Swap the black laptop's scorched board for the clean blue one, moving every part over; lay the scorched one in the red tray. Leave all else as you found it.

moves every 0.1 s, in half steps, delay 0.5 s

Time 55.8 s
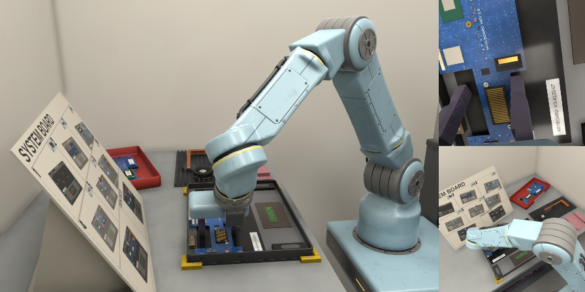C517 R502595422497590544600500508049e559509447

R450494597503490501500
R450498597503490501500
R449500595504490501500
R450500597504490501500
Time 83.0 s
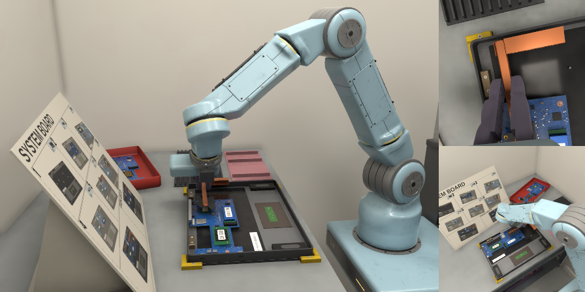C517 R489590464495587549600500509009e558504463

R501510502
R500508500
R500506500
R500506500
hold
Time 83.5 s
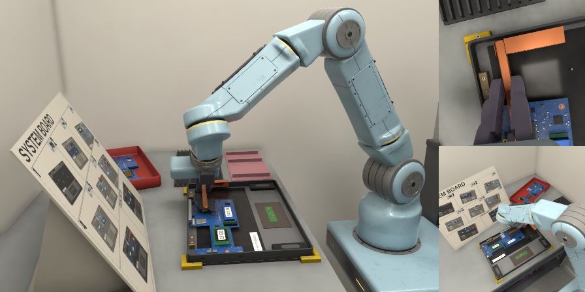C517 R489592465495587549600500509009e558504463

hold
R500500500
hold
hold
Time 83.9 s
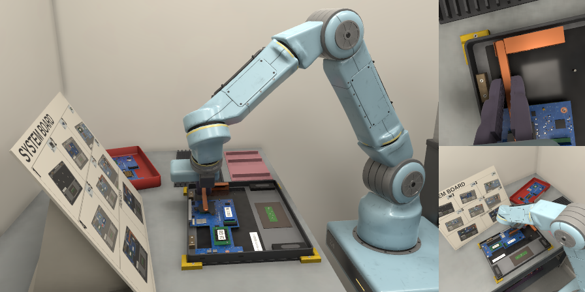C517 R489594465495587549600500509009e557505463

hold
R500500500500500500510
R500500500500500500509
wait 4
R503494501
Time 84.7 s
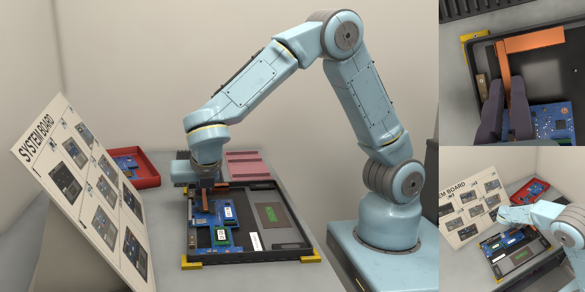C517 R489594465495587549600500509012e557505463

R503486501
R503472501
R502460506498500501500
R504460526489502499500
R505472549476502497537
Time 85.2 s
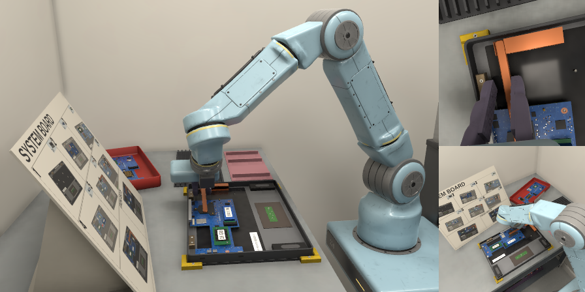C517 R489593465495587549600500509018e557505463

R507486565470500497500
R508496569468500498500
R507506567467500496500
R507508567467500496500
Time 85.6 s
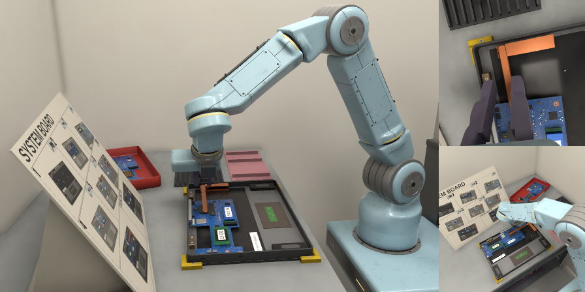C517 R490587466495588547600500509018e560503464

R507510565470500497500
R507508559472500499500
R506508542479500499500
R502506527487500498500
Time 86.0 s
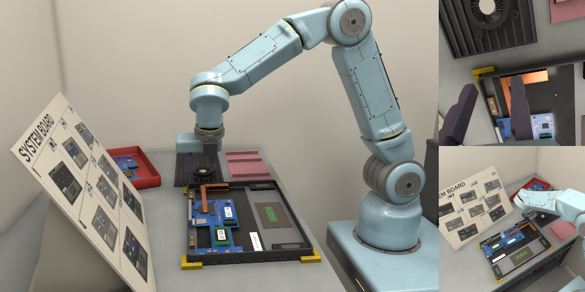C517 R491585480498596526600500509048e565499475

R501502515494500500500
hold
hold
hold
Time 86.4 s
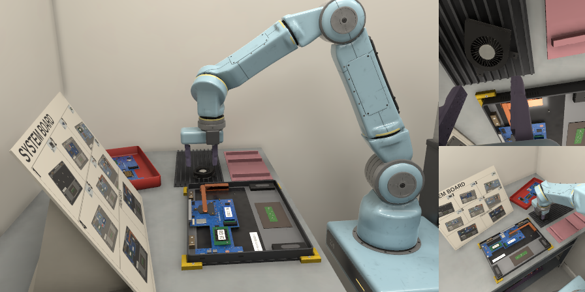C517 R492587494500600505600500509055e566498485

R500512500
R500522500
R499526498
R499524498
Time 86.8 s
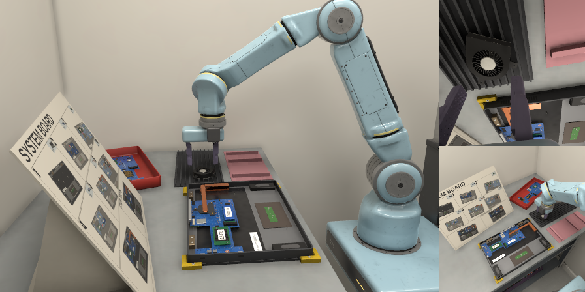C517 R493587496500600500600500509055e566498488

R500520500
R498516501
hold
R498502501
